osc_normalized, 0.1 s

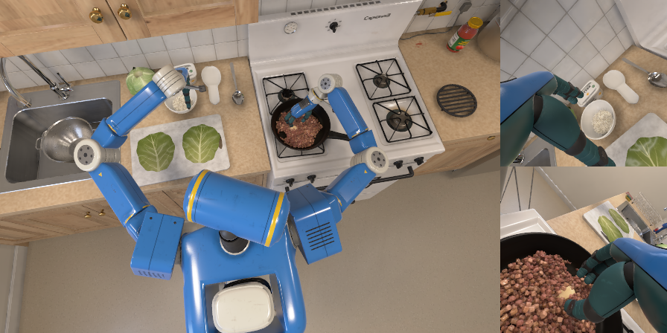R 530 -316 999, 0 0 -100, -17 99 0, 38, tips 15 20 124, 21 74 125, 4 74 125. L 603 102 1204, 0 0 -100, -100 0 0, 96, tips 15 12 123, 21 -106 124, 4 -106 125. Base. Camera -37 -38 2054, 35 -4 -93, -15 -99 -1

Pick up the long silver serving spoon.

[-0.001, 0.001, 0.105, 0.000, 0.000, 0.000, 0.20, 0.000, 0.000, 0.000, 0.000, 0.000, 0.000, 0.000, 0.000, 0.000, 0.000, 0.000, 0.000, 0.000, 0.000, 0.000, -1.00, 0.000, 0.000, 0.000, 0.000, 0.000, 0.000, 0.000, 0.000, 0.000, 0.000, 0.000, 0.000]
